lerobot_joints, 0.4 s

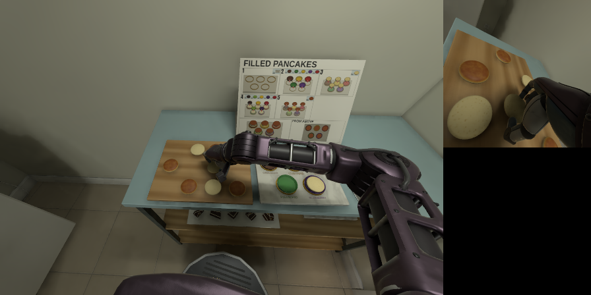R joints 76 18 -94 111 52 -57 39, 408 125 30, 0 0 -100, 47 88 0, 26, tips 13 14 90, 13 66 91, 5 38 52, -8 35 47, -18 35 43. Torso joints 642. Base. Camera 125 20 507, 61 18 -78, 28 -96 0
{"j1.pos": 75.7, "j2.pos": 17.6, "j3.pos": -93.5, "j4.pos": 110.9, "j5.pos": 51.8, "j6.pos": -57.1, "j7.pos": 39.3, "grip.pos": 32, "thumb_x.pos": 13.2, "thumb_y.pos": 13.7, "thumb_z.pos": 90.4, "index_x.pos": 13.2, "index_y.pos": 65.9, "index_z.pos": 90.9, "middle_x.pos": 5.2, "middle_y.pos": 37.8, "middle_z.pos": 52.4, "ring_x.pos": -8.4, "ring_y.pos": 35.2, "ring_z.pos": 47.4, "little_x.pos": -18.0, "little_y.pos": 34.5, "little_z.pos": 43.0, "t1.pos": 641.6, "forward.pos": 0.0, "left.pos": 0.0, "turn_left.pos": 0.0}

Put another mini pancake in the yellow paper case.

{"j1.pos": 77.9, "j2.pos": 20.9, "j3.pos": -92.8, "j4.pos": 112.5, "j5.pos": 55.3, "j6.pos": -56.5, "j7.pos": 37.1, "grip.pos": 13, "thumb_x.pos": 13.5, "thumb_y.pos": 17.1, "thumb_z.pos": 89.7, "index_x.pos": 14.1, "index_y.pos": 61.4, "index_z.pos": 89.6, "middle_x.pos": 5.2, "middle_y.pos": 37.3, "middle_z.pos": 53.2, "ring_x.pos": -9.0, "ring_y.pos": 35.7, "ring_z.pos": 46.8, "little_x.pos": -17.3, "little_y.pos": 33.7, "little_z.pos": 43.5, "t1.pos": 641.4, "forward.pos": 0.0, "left.pos": -0.2, "turn_left.pos": 0.0}
